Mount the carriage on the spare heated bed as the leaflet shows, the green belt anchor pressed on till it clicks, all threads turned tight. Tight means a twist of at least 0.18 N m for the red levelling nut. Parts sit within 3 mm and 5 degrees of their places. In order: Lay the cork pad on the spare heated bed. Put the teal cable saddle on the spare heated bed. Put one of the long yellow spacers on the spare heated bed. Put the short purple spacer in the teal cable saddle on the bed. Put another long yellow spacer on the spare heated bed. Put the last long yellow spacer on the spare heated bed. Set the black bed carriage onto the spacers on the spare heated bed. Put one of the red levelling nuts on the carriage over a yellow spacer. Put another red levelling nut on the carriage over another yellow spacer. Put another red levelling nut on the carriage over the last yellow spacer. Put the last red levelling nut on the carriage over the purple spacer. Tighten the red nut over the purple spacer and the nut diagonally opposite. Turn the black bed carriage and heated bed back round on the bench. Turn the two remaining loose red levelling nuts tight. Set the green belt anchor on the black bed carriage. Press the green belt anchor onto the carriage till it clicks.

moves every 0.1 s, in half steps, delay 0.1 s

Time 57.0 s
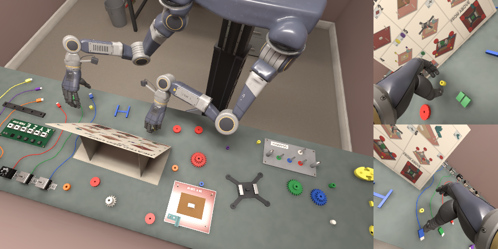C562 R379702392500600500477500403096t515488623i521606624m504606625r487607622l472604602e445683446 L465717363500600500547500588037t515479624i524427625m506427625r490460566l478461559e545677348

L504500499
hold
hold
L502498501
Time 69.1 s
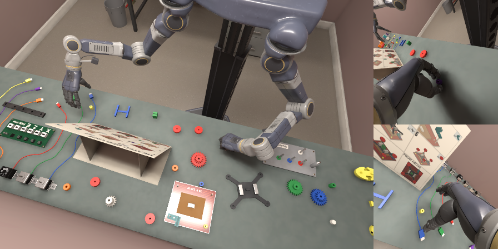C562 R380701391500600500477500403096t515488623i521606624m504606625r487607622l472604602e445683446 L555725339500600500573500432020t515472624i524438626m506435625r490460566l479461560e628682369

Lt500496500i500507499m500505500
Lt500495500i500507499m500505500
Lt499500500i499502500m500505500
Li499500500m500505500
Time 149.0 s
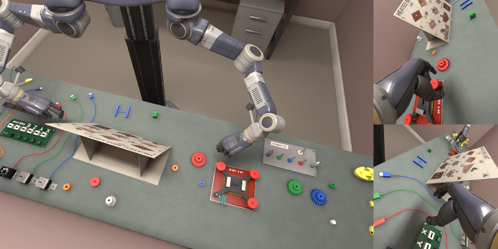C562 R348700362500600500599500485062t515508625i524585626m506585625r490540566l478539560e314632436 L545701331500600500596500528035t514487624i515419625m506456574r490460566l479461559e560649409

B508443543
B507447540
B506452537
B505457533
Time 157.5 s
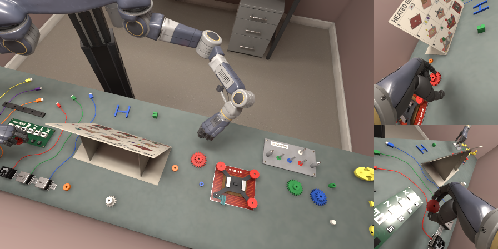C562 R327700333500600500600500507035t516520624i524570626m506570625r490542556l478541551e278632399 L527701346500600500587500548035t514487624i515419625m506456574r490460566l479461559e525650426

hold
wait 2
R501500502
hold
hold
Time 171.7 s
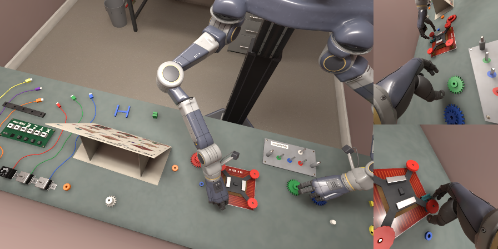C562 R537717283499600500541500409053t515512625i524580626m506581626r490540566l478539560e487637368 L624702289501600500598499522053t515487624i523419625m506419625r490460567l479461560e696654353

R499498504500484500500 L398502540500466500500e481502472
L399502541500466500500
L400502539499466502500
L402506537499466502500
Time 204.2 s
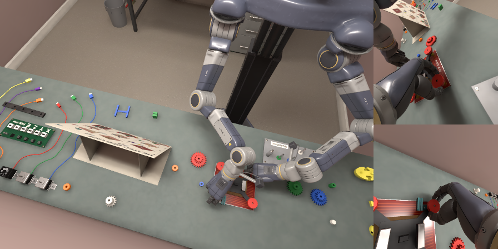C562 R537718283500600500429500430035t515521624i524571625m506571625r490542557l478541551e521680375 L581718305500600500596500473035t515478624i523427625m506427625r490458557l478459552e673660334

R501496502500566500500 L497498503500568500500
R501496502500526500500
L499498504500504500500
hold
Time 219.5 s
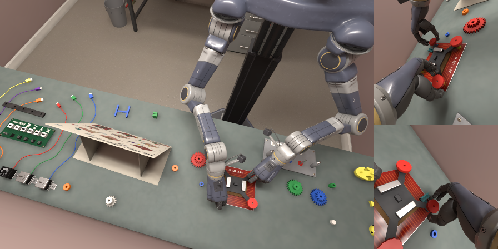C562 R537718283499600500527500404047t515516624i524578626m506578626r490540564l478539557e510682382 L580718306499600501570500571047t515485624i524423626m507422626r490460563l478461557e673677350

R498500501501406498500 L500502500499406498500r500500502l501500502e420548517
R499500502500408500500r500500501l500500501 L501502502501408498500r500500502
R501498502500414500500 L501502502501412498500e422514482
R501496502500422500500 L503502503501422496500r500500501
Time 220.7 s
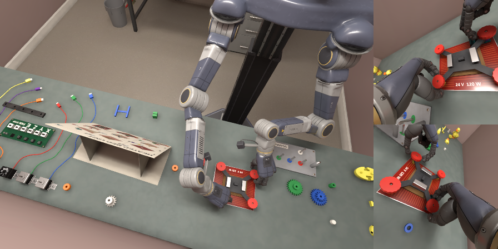C562 R536718283500600500595500469047t515516624i524578626m506578626r490540566l479539559e510662364 L580718305500600500479500598047t515485624i524423626m507422626r490460566l479461559e647689352

L501500502
L502502501
hold
L501500502
hold
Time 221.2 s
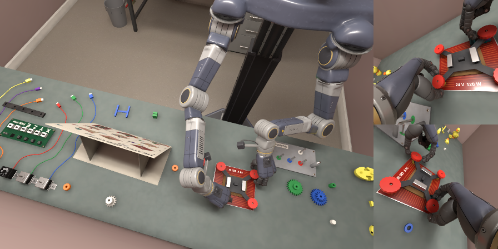C562 R536718283500600500595500469047t515516624i524578626m506578626r490540566l479539559e510662364 L580718305500600500479500598047t515485624i524423626m507422626r490460566l479461559e648689352

L501498502
R501498504t500505500i500494500m500494500 Lt500495500i500506500m500506500
R503498505 L499498502500502500500
R503500505499502502500t500505500i500494500m500494500 L499498502500504500500t500495500i500506500m500506500
R501500504499504502500t500504500i500494500 Lt500495500i500501500m500501500
R501498504500504500500t500503500i499498500m500498499 L499500502500502500500t500497499i500503499m500502499
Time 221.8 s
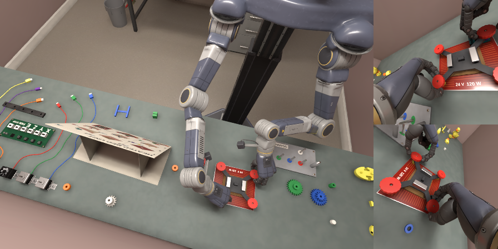C562 R537718283500600500595501468038t515519624i524572626m506572626r490540566l479539559e510663365 L580718305500600500481500598038t515481625i524428626m506428626r490460566l479461559e648689353

R499498504500504500500t501509499i499496499m500495498r500500498l500501498 L499500502500504500500t501491498i499506499m500505498r500500498l500499498
R499500504498508499500t502516497i499493498m500492497r500500497l501500497 L499498502500510500500t501485497i499509498m500509497r500500497l500500497
R499498504498518499500t502517496i499491498m500491497r500500497l501501497 L499498504500518500500t501483496i499509498r500500497l501500497
R499498504500540500500t503518496i499490498m500490497r500500497l501501497 L501498504499540502500t501483496i499510498m500509497r500500497l501499498e537498510
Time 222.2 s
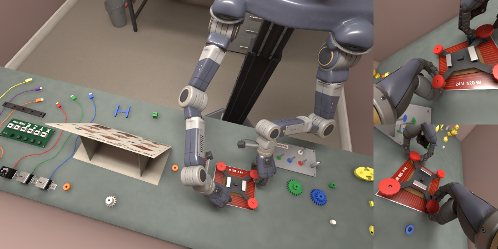C562 R537718283500600500594500465036t514521624i524571626m506572625r490540564l479539558e509665366 L580718305500600501484500599036t515480624i524429625m506429625r490460564l479461558e649689353

R499500504500570500500r500500497 L499498504499570502500r500500497l501499498
R501498502500588500500r500500497l500500498 L499498502498588499500r500500497l500500498e576482509
R501498502500594500500r500500497l500500498 L501498502498592499500r500500497l500500498
R503500503500592500500 L501498502500592500500
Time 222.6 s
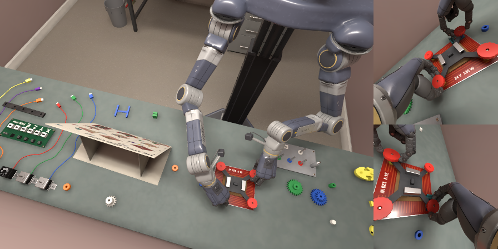C562 R536718283499600500560501420035t515521624i524571626m506571625r490540560l479540554e506677379 L580718305500600500539500592035t515479624i524429625m507429625r490460560l479460554e665685355

R503498503500592500500r500501497l500501498e519526522 L501498502500592500500r500499497l500499498e566434458
R502498501500592500500 L501500502502592501500
R502498501498590499500 L502500501502590501500
R502498501499588502500r499501499l500501499 L502498501500588500500r500499499l500499499
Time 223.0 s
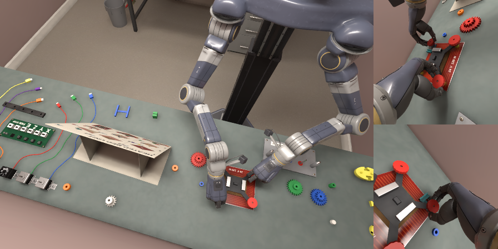C562 R537718284500600501504501400035t515521624i524571626m506571625r490541557l479541552e510682382 L580718306501600500585499553035t515479624i524429625m507429625r490459557l479459552e675674348

R502498501499590502500 L502498501500590500500
R500498500499592502500 L500498500500592500500
R500498500502594501500r500502499e552464440 L500498500500594500500r499499499
R500498500502598501500 L498498501502598501500
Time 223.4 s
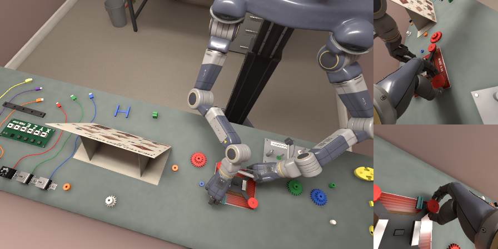C562 R537718283500600500440500420035t515520624i524570626m506571625r490542557l478542551e520681376 L580718305500600499599499488035t515479624i524429625m507429625r490458556l478458551e673663337

R499498502499578502500 L498498501502578501500
R499498502499538502500 L497496503499538502500
hold
R501498504502502501500 L499496504500502500500
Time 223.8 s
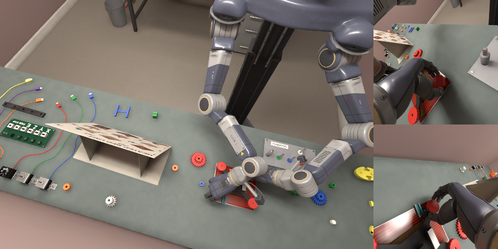C562 R537718283500600499408500461035t514520624i524570625m506570625r490543556l478542551e530674367 L580718305499600500579501439035t516479624i524429625m507429625r490458556l478458551e662660329

R501498504
hold
Rt501510498i499496499m500496499 Lt500491499i499505499m500504499
R499498504500498500500t499500500i500499500m500499500 L499498504500498500500t499500500i500501500m500500501
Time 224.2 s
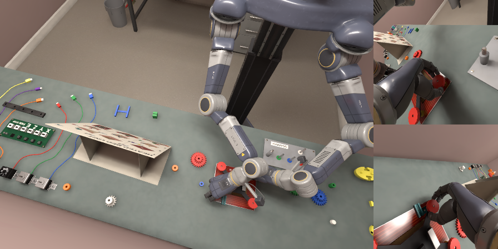C562 R537718283500600500407500462035t515520624i524570626m506571625r490543556l478542551e530673366 L580718305499600500579501439035t516479624i524429625m507429625r490458556l478458551e662660329

R499498502500492500500t500498500i500501500m500501500 L499498504500492500500t500501500i500498500m500498500
R500498500500484500500t500497500i500502500m500502500 L501498502500484500500t500502500i500497500m500497500
R500498500500462500500t500497500i500504500m500504500 L501500502498462499500t500503500i500496500m500496499
R499498502500428500500t500496500i500506500m500506500r500499502l500499501 L501500502499428498500i500496500m500496500e552514535
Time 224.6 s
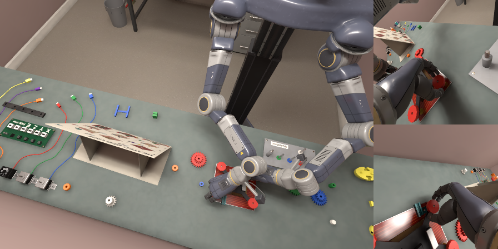C562 R537718283500600500412500453040t515517624i524573626m506573626r490543556l478542551e529674367 L580718305500600500585501447041t515482624i524426626m507426625r490458556l478458551e664661330

R499500504500408500500t500498500m500504500r500500504l501497503 L501498504500408500500i500496500m500497500r500502502l500501501
R499498504498410499500i499502500r500499504l500499504e444526551 L499498504500408500500r500502506l500500503
R499498504498414499500t500501500r500497504l500499503 L499498504500414500500l500501503
R498500501500414500500r500497504l500501504 L499500504500416500500m500499500l501502506
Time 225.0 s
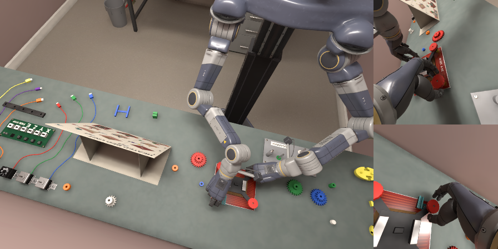C562 R537718283500600500466500406048t515515624i524578626m506578626r490541561l478540555e516682379 L581718306500600500599500517047t515484624i524422626m507423625r490460561l478459554e677665341

R498500501500414500500r500499505 L498500501500414500500r500500502
R499498502500412500500 L498498499500412500500r500500502
R498498501500408500500r500500502l500500501 L500498500500408500500r500500502l500500502
R498498501501408498500r500500501 L500498500500406500500r500500502
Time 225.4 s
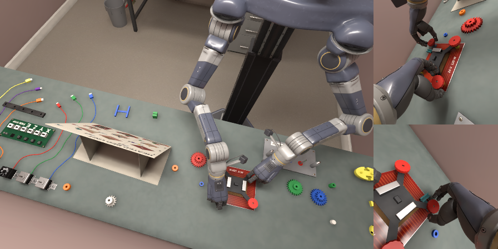C562 R537718283499600500524501403047t515516624i524578626m506578626r490540565l478541558e510681382 L580718305500600500573500568047t515484624i524422626m507422625r490460563l479461558e675674348

R498498501501408498500l500499501 L500500500501404498500r500500502
R498498501500408500500 L502502501501406498500r500500502e418540504
R499498502500412500500 L503502503501412498500
R502498501501418498500 L503502503501418496500
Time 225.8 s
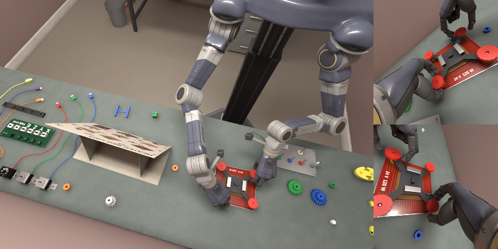C562 R536718283499600500580501440047t515516624i523578626m506578626r490540566l478540559e506672374 L580718305498600500512500599047t515484624i524422626m507422625r490460566l478461559e659687354

R504496501499444498500l501500501 L503502503501444496500
R503496503498478499500 L501500502499478498500
hold
hold
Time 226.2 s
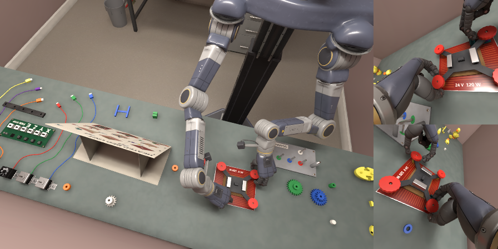C562 R537718283500600500595500470047t515516624i523578626m506578626r490540566l479540560e510663364 L580718305500600500478500598047t515484624i524422626m507422625r490460566l478461560e648688352

hold
hold
hold
R501500502 L501500502
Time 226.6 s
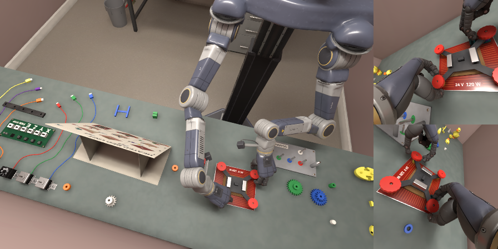C562 R537718283500600500595500469047t515516624i523578626m506578626r490540566l479540560e510663364 L580718305500600500479500598047t515484624i524422626m507422625r490460566l478461560e648688352

hold
hold
hold
R501498504t500505500i500494500m500494500 L499500502500502500500t500495500i500506500m500505500
R502496507500502500500 L500500500
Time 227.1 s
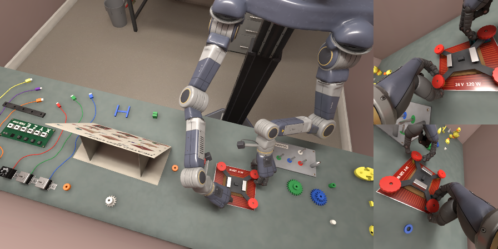C562 R537718283500600500595500469046t515516624i523577626m506577626r490540566l479540560e510663364 L580718305500600500479500598047t515484624i524422626m507422625r490460566l478461560e648688352

R501496504500504500500t500505500i500494500m500494500 L502500501500502500500t500495500i499506500m500505500
R499498504500504500500t500499500i500494500 L502498501500504500500t500496500i499506500m500505500
R501498504500504500500t501503499i500497499m500497499 Lt500501500i500501500m500501500
R499500504500504500500t501510498i499495498m500495498r500500498l500500498 L501500502500504500500t500494499i500504499m500503499r500500499l501500499e505494495
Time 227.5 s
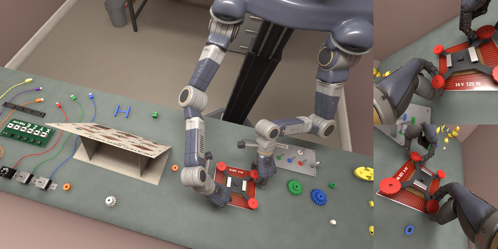C562 R537718283500600500594500467038t515519625i524571626m506572626r490540566l479540560e509664365 L580718305500600500481500598038t515481625i524429626m507428626r490460566l478461560e649688352

R498500501500512500500t502518497i499493498m500492497r500500497 L499500504500514500500t500486497i499506498m499505498r500500497l501500497
R498498501500528500500t502518496i499492498r500500497l501500497 L499498504500528500500t501482496i499509498m499507497
R497498503499556502500i499491498m499491497r500500497 L499498504500554500500r500500497l501500497e549496511
R499498504499582502500i499490498r500500497l501500498e477552560 L499498502500582500500t500483497i499510498m500508498r500500497
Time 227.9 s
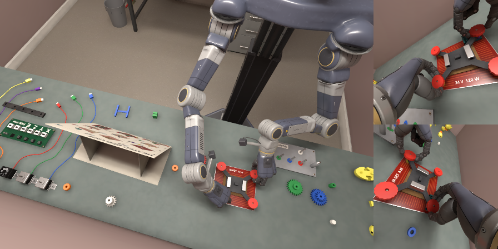C562 R537718283500600501588501452035t515521624i524572625m507572625r490540563l479540557e508667368 L580718305500600500498500600035t516479624i524429625m506428625r490460563l479461557e652688352

R501498502500592500500t501516497r500500497l500500498 L499498502500592500500l501500498
R501498502499592498500r500500497l500500498 L501498502499592502500r500500497l500500498e578454482
R501498502498592499500 L501498502499592502500
R502498501500592500500r500501497l500501498 L501500502500592500500t501483496r500499497l500500498
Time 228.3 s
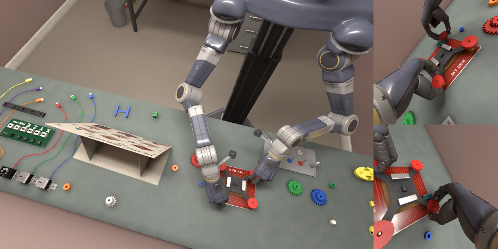C562 R537718283500600500538500407035t514521624i524571625m506571625r490540560l479540554e505678380 L580718305500600500562500579035t515479624i524429625m506428625r490460560l479461554e668682352

R502498501500590500500 L502500501500590500500
R499498502500588500500 L502498501502588501500
R499498502500586500500t503517496r499501499l500501498 L502498501502586501500r500499498l500499499
R502498501500586500500 L500498500499586502500
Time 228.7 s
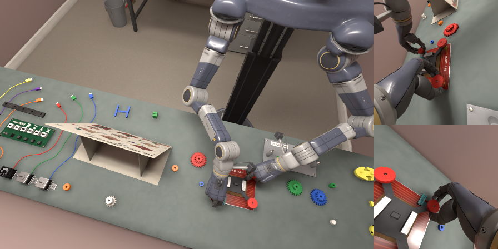C562 R537718283500600500472500404035t514521624i524570625m506571625r490541557l479541552e513682381 L580718306501600500597499523035t515479624i524429625m506428625r490459558l479461552e677666341

R502498501502588501500e546472446 L500498500499588502500
R499498502502594501500r500502499 L498498499500592500500r500498499l500499499
R499498502501596502500 L498498499500596500500
R501498502501566502500 L498496501501568502500
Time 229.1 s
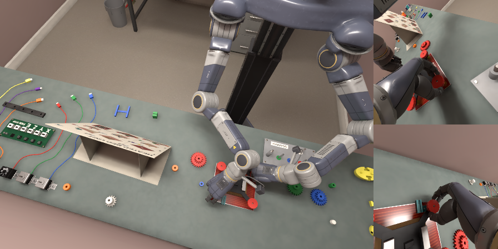C562 R537718283501600500417500444035t514521624i524570625m506571625r490542556l478542551e523678372 L580718305500600499590499457035t515479624i524429625m506428625r490458556l478459551e669660332

R503496503500528500500
hold
hold
R501496504t503514497i498492498m500493498 Lt500486497i499508498m500507498
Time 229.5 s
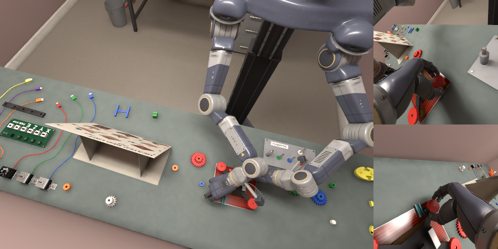C562 R537718283500600499407500463035t514521624i524571625m506571625r490543556l478542551e530674366 L580718305499600500579501439035t516479624i524430625m506428625r490457556l478459551e663659328

Rt501506499i499497499m500497499 Lt500494499i500503499m500503499
Rt500499500i500501500m500501500 L497494503t500501500i500499500m500499500
R501494504t499498500i501501500m500502500 Lt500501500i500498500m500498500
R501492504t499497500i500502500m500502500 L499494504t500502500i500497500m500496500
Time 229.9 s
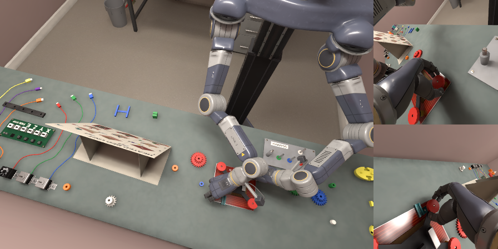C562 R537718283500600500407500462039t514520624i524573626m506574626r490543556l478542551e530673366 L580718305499600500579501439039t516482625i524428625m506427625r490457556l478459551e663659328

R499492504t500496500i500503500m500503500 L499492504t500503500i500496500m500495500
R499488504t500494500i500508500m500507500r500499504l500499503 L499488502t500506500i500492500m500493500r500501504l500500502
R498484501t501495500i500506500 L499484502l500501503
R498476501r500498507l501498506 L501478502t499503500r500503504l501502506
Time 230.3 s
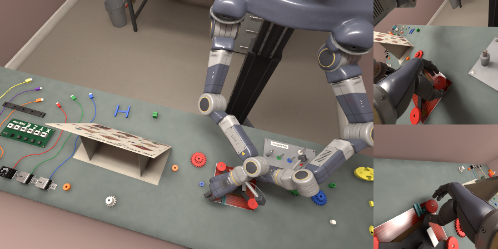C562 R537716283500600500407500462049t514515624i524579626m506579626r490542558l478541552e529673366 L580716305499600500579501439050t516486625i524422625m506421625r490458558l478459552e663659328

R499472502m501501500 L501472502t499500500r500501505e500482492
R499472502r500501503l500500503 L499472504r500501505l500500503
R499476504r500500502l500500502 L499476502499502498500r500500504l500500502
R499486504l500500502 L499486502l500500502
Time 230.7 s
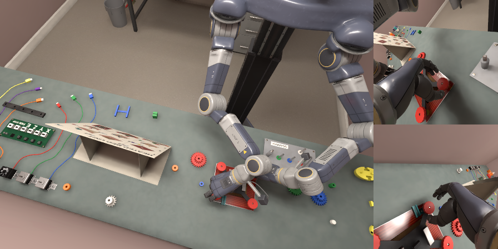C562 R537710283500600500407500462053t515513624i524581626m507581626r490541564l478540558e529671365 L580711305499600500579501439053t515487625i524420625m506419625r490460564l478460557e664656327

L499494502500500500500
Rr500499501
Lr500500501
hold
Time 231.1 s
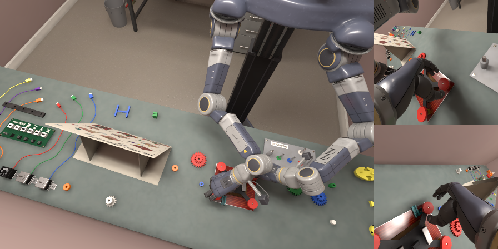C562 R537709283500600500407500462053t515513624i524581626m507581626r490540566l478539559e529671364 L580709305500600500579500439053t515487625i524420625m506419625r490460566l478461559e664655327

hold
L497500503
L497498503
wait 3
R498508501502500501500 L500508500
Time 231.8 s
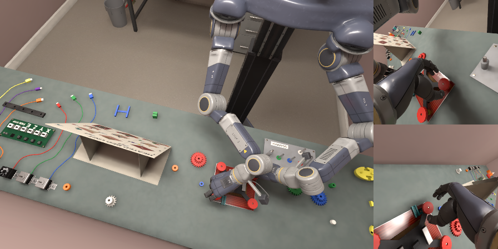C562 R537709283500600500407500462053t515513624i524581626m507581626r490540566l478539559e529671364 L580709305500600500579500439053t515487625i524420625m506419625r490460566l478461559e663655326

R498516501 L500516500
R498510501 L500514500
hold
hold
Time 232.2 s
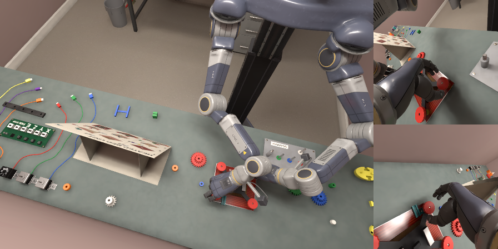C562 R537712283500600501407500462053t515513624i524581626m507581626r490540566l478539559e529671364 L580712305500600500579500439053t515487625i524420625m506419625r490460566l478461559e663656327

hold
hold
R499508502t500503500i500497500m500497500 L499506502t500497500i499503500m500503500
R499516502t501505500m500497499 L499514502t500495500m500502500r500500499
R499518502t500503500m500497500 L501518504t500498500m500502500r499500500
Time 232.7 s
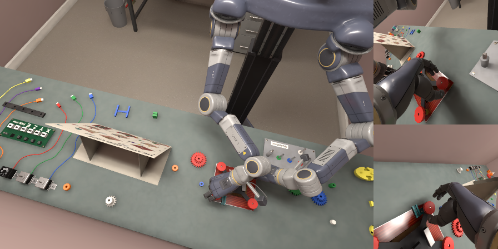C562 R537714283500600501407500462049t515515624i524578626m507579625r490540566l478539559e530672365 L580714305500600500579500439048t515485625i524422625m506421625r490460566l478461559e663657327

R499516502t500506500i499497500m500497500 L501516504t500495500i500503500m500503500r500500499
R501514502t500499500i499500500m500499500 L501514502t500501500i501500500m500501500r500500501
R501512502m500501500 L499512502t500501500i500499500
R499508502i500501500m500501500 L499510502
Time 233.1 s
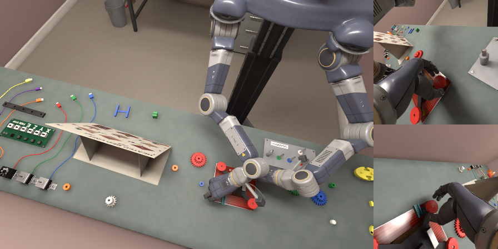C562 R537717283500600501407500462046t515517624i523577626m507577625r490540566l478539559e530672365 L580717305500600500579500439046t515484625i524423625m506423625r490460566l478461559e662659328

R499506502t500499500 L499506502
L499502502
Lr500500499
hold
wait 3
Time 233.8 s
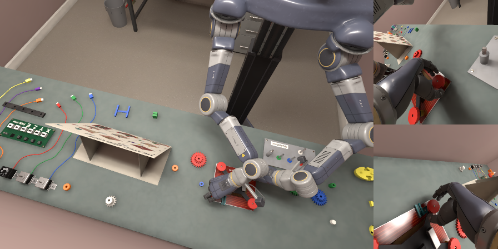C562 R537718283500600501407500462047t515516624i523578626m507578625r490540566l478539559e530672365 L580718305500600500579500439047t515484625i523422625m506422625r490460566l478461559e662659328

R497498503
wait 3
R499498502t500497500i500503500m500503500 Lt500503500i500497500m500497500
hold
R499496502 L499498504
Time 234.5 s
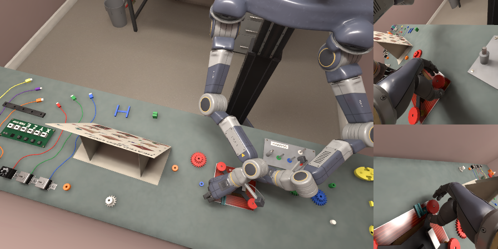C562 R537718283500600501407500462050t515514624i523579626m507579625r490540566l478539559e530672365 L580718305500600500579500439050t515486625i523420625m506421625r490460566l478461559e662659328

hold
L499498502
L499496502
R499496502
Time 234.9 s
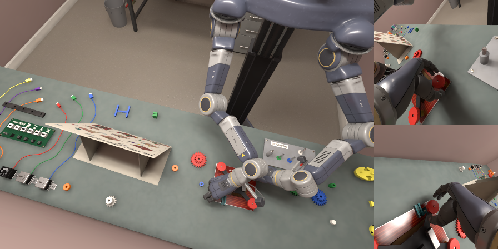C562 R537718283500600501407500462053t515513624i523580626m507581625r490540566l478539559e530672365 L580718305500600500579500439052t515487625i523419625m506420625r490460566l478461559e662659328

R499494504 L499494502
R499490504 L499490502
R499486504 L499486504e500486492
R499478502 L499480504e501484490
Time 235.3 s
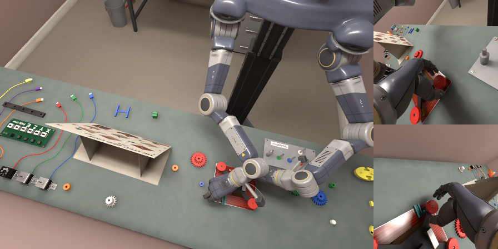C562 R537716283500600501407500462053t515513624i523580626m507581625r490540566l478539559e530672365 L580716305500600500579500439052t515487625i523419625m506420625r490460566l478461559e662659328

R499472502 L499472502500502500500e500488494
R499472502 L499470502
R499474504 L499474504
R499482504 L499482504
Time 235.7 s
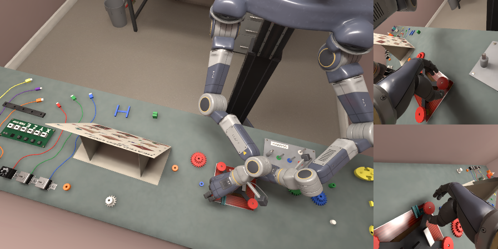C562 R537711283500600501407500462053t515513624i523580626m507581625r490540566l478539559e530671364 L580711305500600500578500438052t515487625i523419625m506420625r490460566l478461559e663656327

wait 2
R499498502
L499498502
R499498504500494500500 L500498500
R497498503498484499500 L499496498
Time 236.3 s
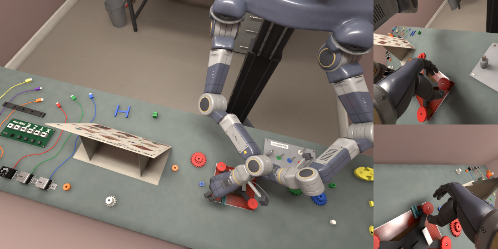C562 R537709283500600501407500462053t515513624i523580626m507581625r490540566l478539559e529671364 L580709305500600500578500438052t515487625i523419625m506420625r490460566l478461559e663655326

R498504501498478499500e478510513 L496500499
R498514501498480499500 L498514501
R498514501500486500500 L499518502
hold
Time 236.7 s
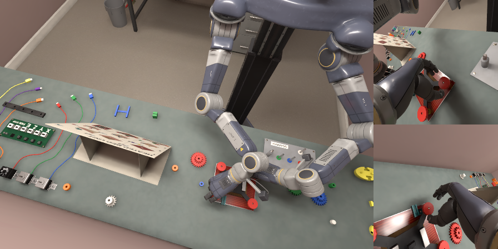C562 R536711283500600500413500450053t515513624i523580626m507581625r490540566l478539559e526673367 L580711304500600500578500438052t515487625i523419625m506420625r490460566l478461559e663655326

hold
R499498504
hold
hold
R499508502t500503500i500499500m500499500 L499508504t501497500i500501500m500501500
